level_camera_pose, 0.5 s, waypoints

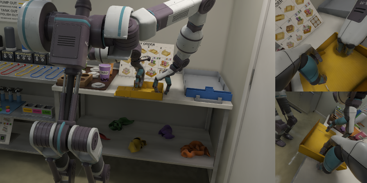R 206 629 1679, 6 100 -2, -98 6 17, 27, tips 22 34 153, 30 81 154, 6 82 155. L 42 602 1716, -8 96 -25, -28 -26 -92, 56, tips 21 -20 153, 30 -97 154, 6 -96 154. Base. Camera 1452, 2 35 93, 100 -6 0
R552657670506600498402506517027t500500500i500500500m500500500 L511651679492596475472474408056t500500500i500500500m500500500 B500500500

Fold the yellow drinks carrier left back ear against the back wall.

R552660669507600498402507518037i500517503m500502502 L511651680492596475472474408055i500501500
